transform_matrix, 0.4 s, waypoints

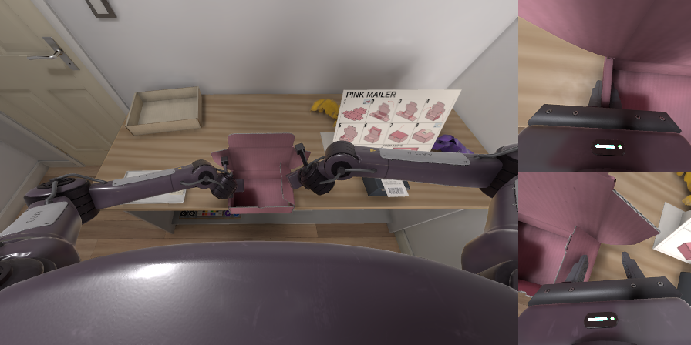R 452 -143 973, 56 4 -83, 39 -90 22, 62. L 454 112 865, 45 1 -89, 2 -100 0, 9. Base. Head 0 60. Camera 120 0 1552, 50 0 -87, 0 -100 0
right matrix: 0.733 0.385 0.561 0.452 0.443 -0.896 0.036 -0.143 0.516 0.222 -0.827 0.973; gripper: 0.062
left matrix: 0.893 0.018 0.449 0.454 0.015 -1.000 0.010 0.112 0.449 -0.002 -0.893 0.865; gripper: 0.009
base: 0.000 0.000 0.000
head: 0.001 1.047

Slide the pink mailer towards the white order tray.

right matrix: 0.734 0.391 0.556 0.453 0.452 -0.892 0.030 -0.119 0.508 0.229 -0.831 0.941
left matrix: 0.882 0.009 0.472 0.455 0.007 -1.000 0.006 0.112 0.472 -0.002 -0.882 0.859; gripper: 0.000
